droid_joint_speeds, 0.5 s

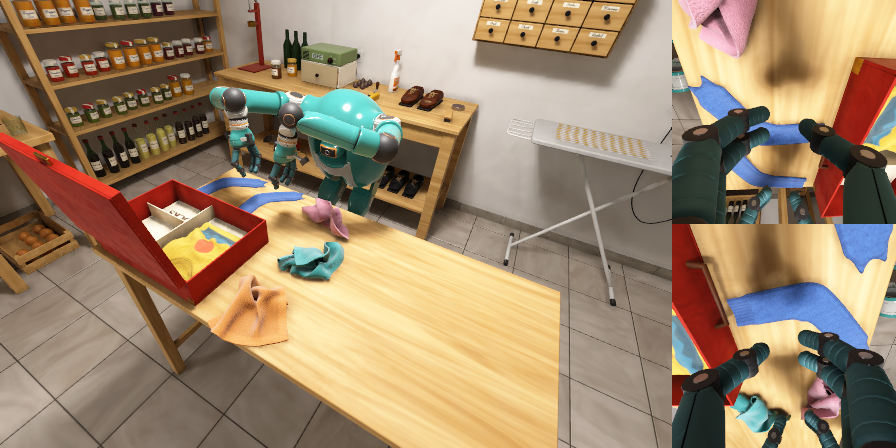R joints 127 56 -66 85 103 -95 -117, 573 -82 147, 8 17 -98, -100 5 -8, 27, tips 0 -23 146, 12 21 147, -12 21 147. L joints 126 52 -64 85 -80 96 64, 569 60 146, 8 -17 -98, 100 2 8, 28, tips 0 23 146, 12 -22 146, -12 -22 146. Torso joints 330. Base. Camera 1271 660 714, -68 -37 -63, -51 86 5

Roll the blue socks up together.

[-0.01, 0.12, -0.03, 0.01, 0.00, -0.10, 0.40, 0.78, 0.000, 0.000, 0.000, 0.000, 0.000, 0.000, 0.000, 0.000, 0.000, 0.07, -0.17, -0.06, -0.05, 0.00, 0.06, 0.22, 0.78, 0.000, 0.000, 0.000, 0.000, 0.000, 0.000, 0.000, 0.000, 0.000, 0.000, 0.000, 0.000, 0.000]
